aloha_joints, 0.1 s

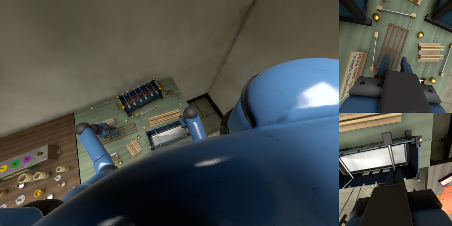R joints 8 -25 127 0 -103 -4, 278 -242 155, 0 0 -100, -6 -100 0, 6. L joints 17 9 84 26 -97 -99, 481 238 112, 5 -44 -90, -99 -11 0, 33. Torso joints 826. Base. Camera 85 -26 930, 39 -18 -90, -42 -91 0
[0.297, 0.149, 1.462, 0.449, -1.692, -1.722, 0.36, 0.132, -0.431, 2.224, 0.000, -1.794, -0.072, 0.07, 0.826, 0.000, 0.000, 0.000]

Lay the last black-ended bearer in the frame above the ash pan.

[0.342, 0.245, 1.274, 0.460, -1.679, -1.896, 0.36, 0.135, -0.435, 2.220, 0.001, -1.785, -0.080, 0.00, 0.826, 0.000, 0.000, 0.000]
